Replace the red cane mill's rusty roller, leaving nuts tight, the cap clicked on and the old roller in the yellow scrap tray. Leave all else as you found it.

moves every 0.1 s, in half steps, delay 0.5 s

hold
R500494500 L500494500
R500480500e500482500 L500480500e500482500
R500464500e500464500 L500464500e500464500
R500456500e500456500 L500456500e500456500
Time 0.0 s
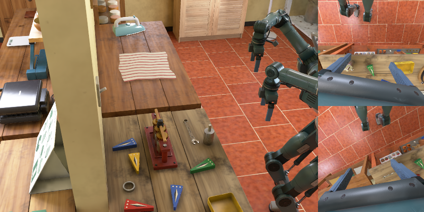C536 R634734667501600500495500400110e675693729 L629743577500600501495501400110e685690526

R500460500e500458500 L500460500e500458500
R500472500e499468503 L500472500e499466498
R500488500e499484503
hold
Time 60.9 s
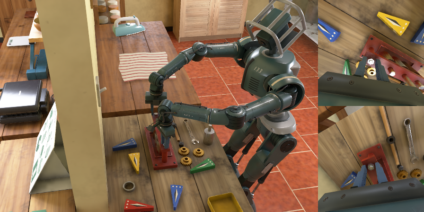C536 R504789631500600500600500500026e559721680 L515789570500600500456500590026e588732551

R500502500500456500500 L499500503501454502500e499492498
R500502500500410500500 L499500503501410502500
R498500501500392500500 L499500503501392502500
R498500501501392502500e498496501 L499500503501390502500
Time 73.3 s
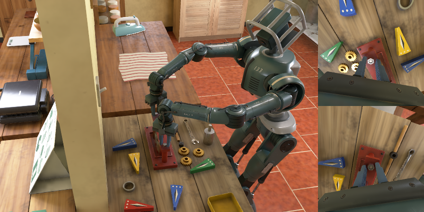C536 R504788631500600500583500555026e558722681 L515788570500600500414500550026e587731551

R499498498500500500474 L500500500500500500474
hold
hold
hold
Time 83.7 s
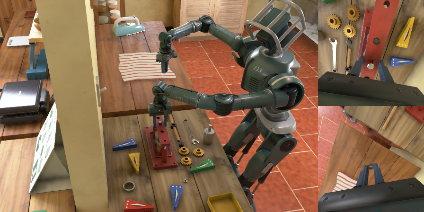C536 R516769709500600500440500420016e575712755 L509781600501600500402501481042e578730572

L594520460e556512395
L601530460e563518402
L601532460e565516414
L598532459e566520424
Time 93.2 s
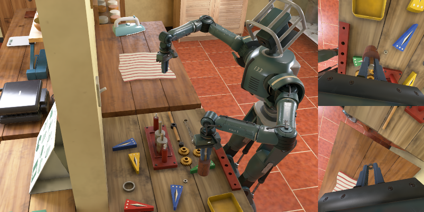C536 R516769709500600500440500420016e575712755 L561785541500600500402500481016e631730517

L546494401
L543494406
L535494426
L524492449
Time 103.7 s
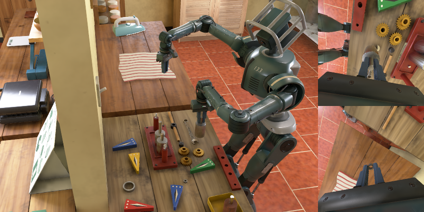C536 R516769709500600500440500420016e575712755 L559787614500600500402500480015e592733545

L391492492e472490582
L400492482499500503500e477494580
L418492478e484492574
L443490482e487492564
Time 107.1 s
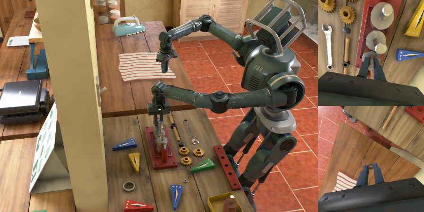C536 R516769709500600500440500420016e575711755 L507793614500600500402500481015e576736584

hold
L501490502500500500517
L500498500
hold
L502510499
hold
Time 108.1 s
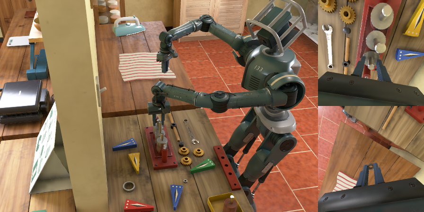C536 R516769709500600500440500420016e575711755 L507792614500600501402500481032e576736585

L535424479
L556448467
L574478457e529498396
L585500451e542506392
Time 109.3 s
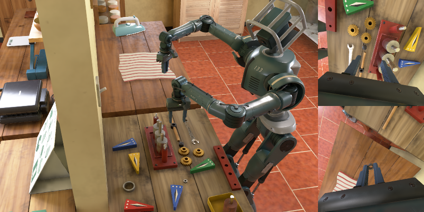C536 R516769709500600500440500420016e575712755 L533778599499600500402499481057e589731549

L588544448
L586542450
L586542450e592496459
L586542450
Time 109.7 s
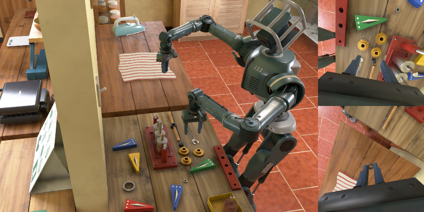C536 R516769709500600500440500420016e575712755 L552787588499600500402499481057e603737533

L581544452
L570548458
L551544471
L527540486
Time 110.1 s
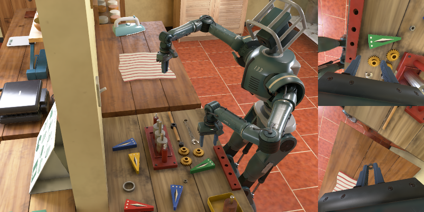C536 R516769709500600500440500420016e575712755 L571797577499600500402499481057e622740522

L509528495
hold
hold
hold
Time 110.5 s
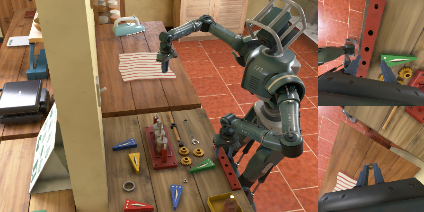C536 R516769709500600500440500420016e575711755 L588806567499600500402499481057e641738516

hold
hold
hold
L498502501
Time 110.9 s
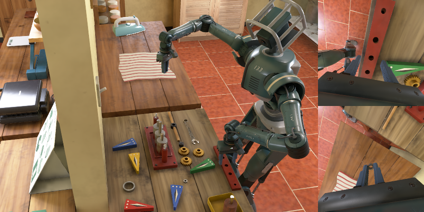C536 R516769709500600500440500420016e575711755 L591812565500600500402500481057e645739515

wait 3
L499518498
L499534498
L499536498
L500526500
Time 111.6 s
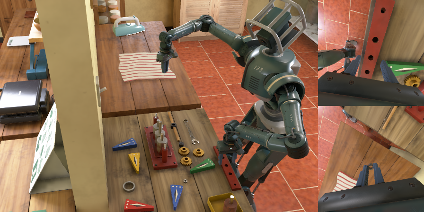C536 R516769709500600500440500420016e575711755 L591812565500600500402500481057e644739515

L500514500
hold
hold
L500500500500500500460
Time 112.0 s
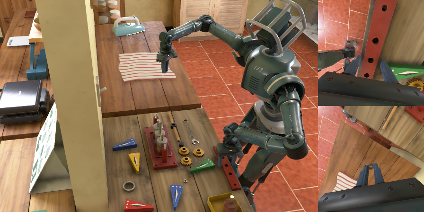C536 R516769709500600500440500420016e575711755 L591817565500600500402500481057e644740516

L500500500500500500460
L500500500500500500460
L500500500500500500460
L497500499500500500490
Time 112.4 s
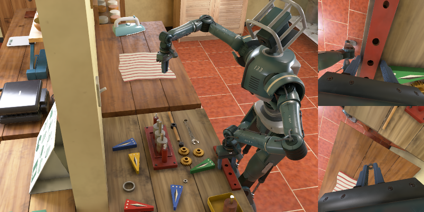C536 R516769709500600500440500420016e575711755 L591820565500600500402500480057e643741516

L497500499500500500490
L497500499500500500490
hold
hold
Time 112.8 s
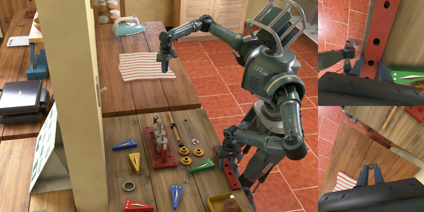C536 R516769709500600500440500420016e575711755 L591820565500600500402500481042e643742516

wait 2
L492474503
L483448506
L456430520
L432422530
L416426538e418494520
L410432540e412492527
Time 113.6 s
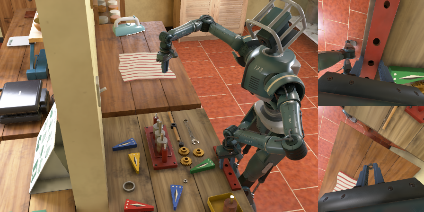C536 R516769709500600500440500420016e575711755 L591820565501600500402500481042e643742516

L410436540501500502500e412490533
L410436540e414486539
L412438539
L410436540
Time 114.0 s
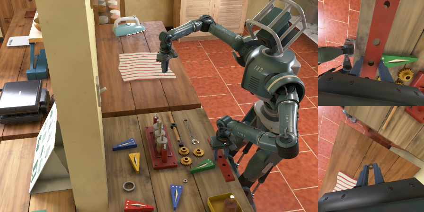C536 R516769709500600500440500420016e575711755 L581807569501600500402501481042e636741517

L410436540
L412436539
L412436539
L412436539
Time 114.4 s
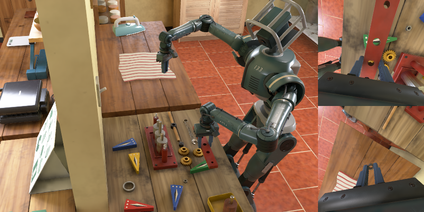C536 R516769709500600500440500420016e575711755 L562794577501600500402501481042e617739524

L412436539
L414438539
L416444538
L421458534
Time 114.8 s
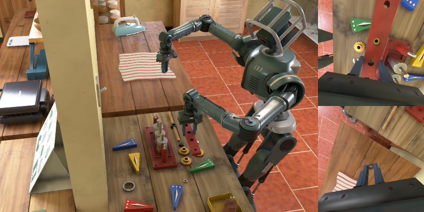C536 R516769709500600500440500420016e575711755 L542782586501600500402501481042e600735535

L432488528
L450518520
L472528510
L486522503
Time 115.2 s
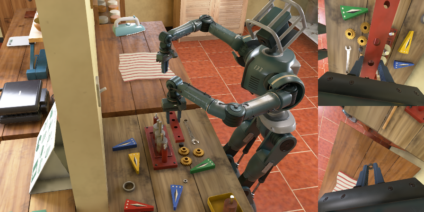C536 R516769709500600500440500420016e575711755 L523771594501600501402501481042e587729552

L497508499
L502498499
hold
hold
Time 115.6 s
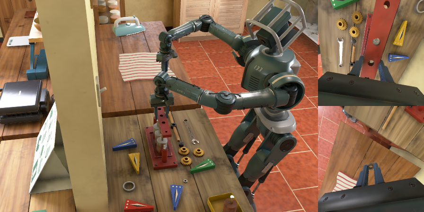C536 R516769709500600500440500420016e575711755 L510771600501600501402501481042e579726570

hold
hold
hold
L503488501
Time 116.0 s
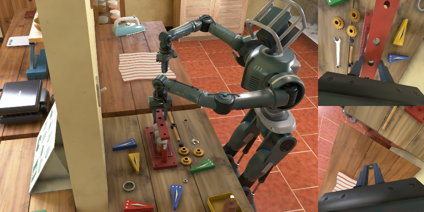C536 R516769709500600500440500420016e575711755 L509775601500600501402500481042e578728572

Le500488500
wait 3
L504492501498498501500
L504494501
L504500501
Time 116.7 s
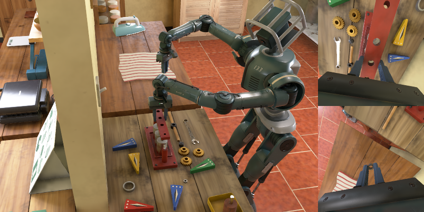C536 R516769709500600500440500420016e575711755 L509774601500600501402500481042e578727572

L502504499
L502506499
L502506499
L503500501
hold
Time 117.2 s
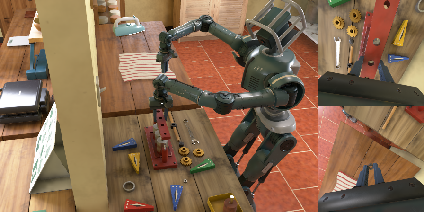C536 R516769709500600500440500420016e575711755 L509775601500600500402500480042e578727572

hold
L503506501
L503522501
L502530499
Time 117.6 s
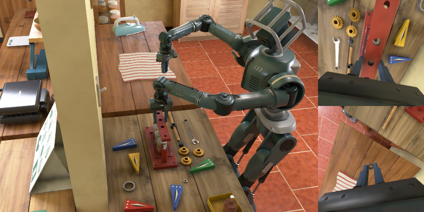C536 R516769709500600500440500420016e575711755 L510778600500600500402500480042e579729571

L503524501
L503516501
L503512501
hold
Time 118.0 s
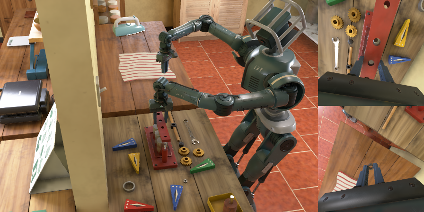C536 R516769709500600500440500420016e575711755 L510779601500600500402500480042e579730571

L503494501
hold
hold
L501506502
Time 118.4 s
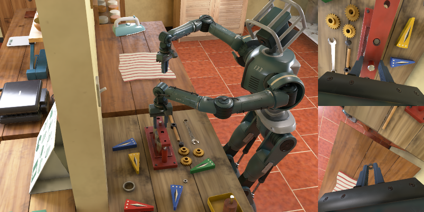C536 R516769709500600500440500420016e575711755 L510786600500600500402500480042e579734571

L503522501
L503524501
L503516501
L503504501
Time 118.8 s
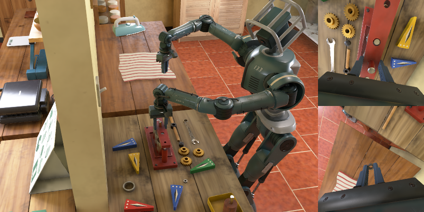C536 R516769709500600500440500420016e575711755 L510788600500600500402500481042e579734571

hold
hold
L500492500500500500500
hold
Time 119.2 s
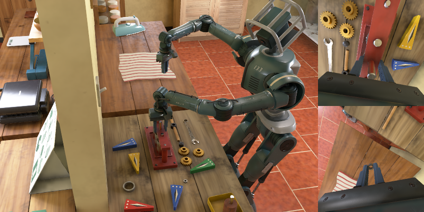C536 R516769709500600500440500420016e575711755 L509793600500600500402500480042e579737571

hold
hold
hold
hold
hold
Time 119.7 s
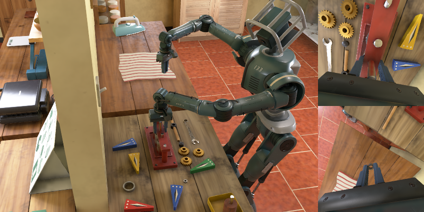C536 R516769709500600500440500420016e575711755 L509793601500600500402500480042e579737571

hold
L502498499500500500516
hold
L502502499
hold
L500498500
L502476499498498501500
L505452496498496501500
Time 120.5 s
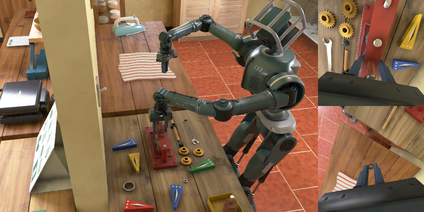C536 R516769709500600500440500420016e575711755 L509793601500600501402500480051e579737571

L511444477500488500500
L521450457500480500500
L536474432500476500500
L545498416500474500470
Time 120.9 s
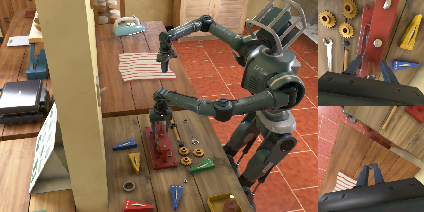C536 R516769709500600500440500420016e575711755 L510792601500600500402500480058e579737571

L548514407502470499500e549510411
L547516405502470499500e552506418
L548522407499470498500e553510428
L547528409499470498500e556512436
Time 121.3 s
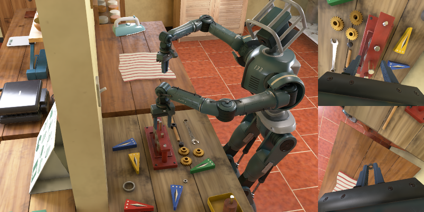C536 R516769709500600500440500420016e575711755 L513781594499600499405499470058e581733565

L542544415500470500500
L540558420500470500500
L540568420500470500500
L539568425500470500500
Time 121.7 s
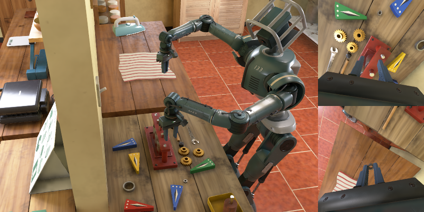C536 R516769709500600500440500420016e575711755 L523784574499600500413499450034e591734546

L535568430500472500500
L530564441500476500500
L519552464500482500500
L507536485500490500500
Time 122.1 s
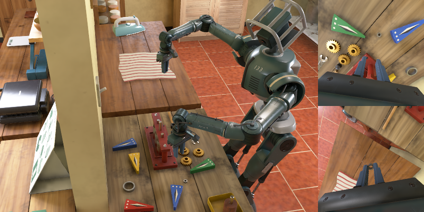C536 R516769709500600500440500420016e575711755 L532795556500600500427500432028e603739534

L501518496
hold
hold
hold
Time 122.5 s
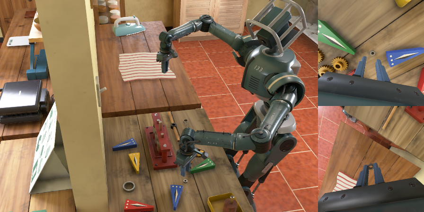C536 R516769709500600500440500420016e575711755 L539809542500600500442500418028e612744528

hold
hold
hold
L498502501
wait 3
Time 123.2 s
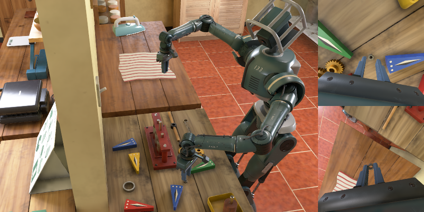C536 R516769709500600500440500420016e575711755 L540812541500600500444500417028e613746528

L500516500
L498532501500498500500
L498536501
L499526498
L502514499
L500504500
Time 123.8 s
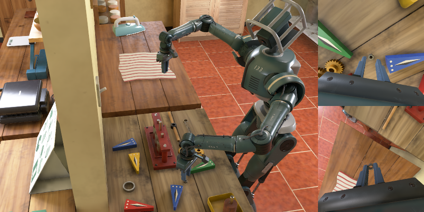C536 R516769709500600500440500420016e575711755 L540813541500600500444500417028e613746528

hold
L500500500500500500472
hold
hold
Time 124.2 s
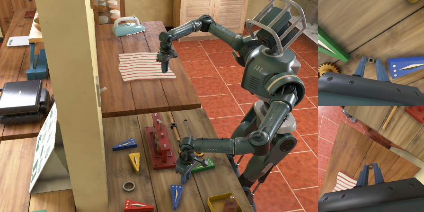C536 R516769709500600500440500420016e575711755 L539819541500600500445500416028e612749529

hold
hold
hold
R495504474500490500500 L496478501500486500500e497484497
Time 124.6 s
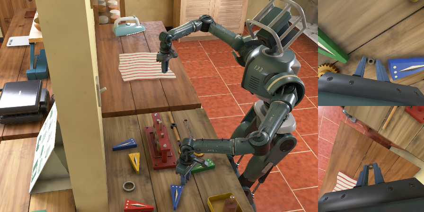C536 R516769709500600500440500420016e575711755 L539820541500600500445500416024e612749529

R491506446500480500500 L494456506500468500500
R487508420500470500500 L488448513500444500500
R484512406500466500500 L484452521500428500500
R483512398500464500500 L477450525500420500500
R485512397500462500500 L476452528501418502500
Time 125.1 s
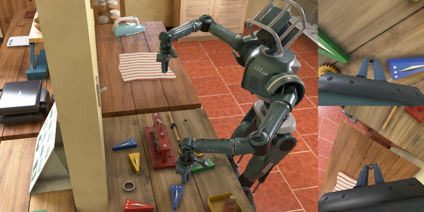C536 R516769709500600500440500420016e575711755 L539820541500600500445500416016e612749529

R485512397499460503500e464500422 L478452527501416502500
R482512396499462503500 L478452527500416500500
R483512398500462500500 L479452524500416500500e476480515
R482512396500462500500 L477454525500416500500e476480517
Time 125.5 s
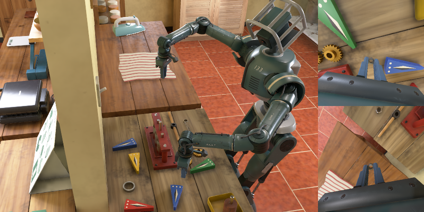C536 R513771693500600500457500410016e568711744 L537810544500600500480500402016e610745529

R482512396500462500500 L479452524501416502500e474484518
R484512400498462501500 L480452526501418502500e475486519
R486514401498462501500 L478452527498418501500e476482521
R486514405501464502500 L478454527498418501500e473482524
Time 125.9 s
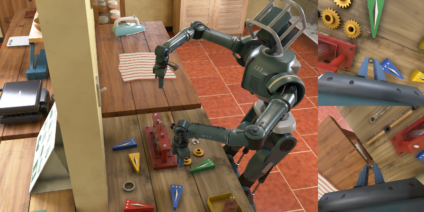C536 R510773671500600500485500401016e560712727 L532799549500600500540500408016e605743532

R488524424501470502500 L476456529501418502500e473480524
R490534448501476502500 L475460530501418502500
R493536475498484501500 L470476536500418500500
R496526489498490501500 L466494542500418500500
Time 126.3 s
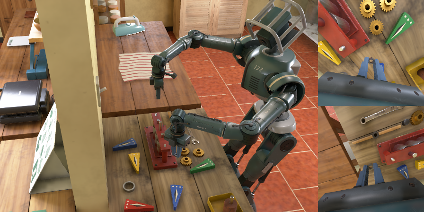C536 R506776649501600500514500401016e555716705 L528789555500600500586500449016e600739536

R499514498 L468516537499420503500
R500504500 L476530528499426503500
L486534515501444502500
L494528508500462500500
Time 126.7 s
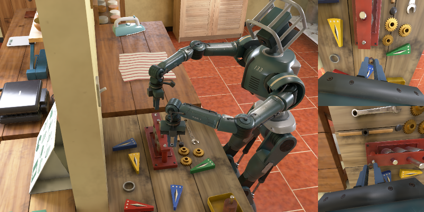C536 R504781632500600500536500407016e557722684 L522779561500600500600500508016e594735542

L499514503500482500500
hold
L500500500500500500500
hold
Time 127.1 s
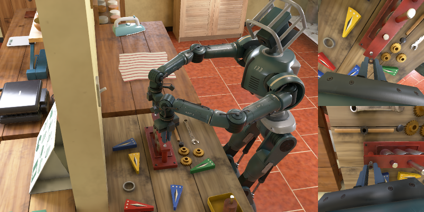C536 R503785631500600499540499408016e557724683 L516781569500600500579500562016e588736550

hold
hold
R500500500502486499500 L500502500501486502500
R502502499502476499500 L501504497501474502500e504494492
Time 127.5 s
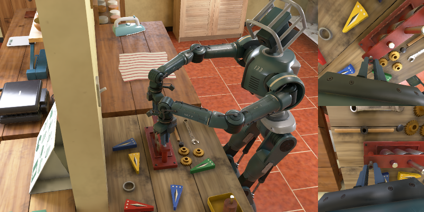C536 R503785631500600499540499408016e557724683 L515785570500600500567500575016e588738552

R501510497501482502500 L503508497500482500500
R500516500 L501512497500494500500
R501518502500500500500 L500518500
R500516500 L500516500
R499510498 L500510500
hold
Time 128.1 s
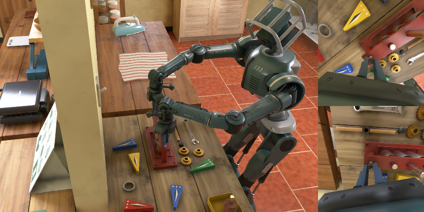C536 R503785631500600500548500412016e558725682 L515786570500600500559500581016e588738551

hold
R500506500500546500500 L500508500499546498500
R500506500500592500500 L500506500499590498500
R500506500500608500500 L500506500499608498500
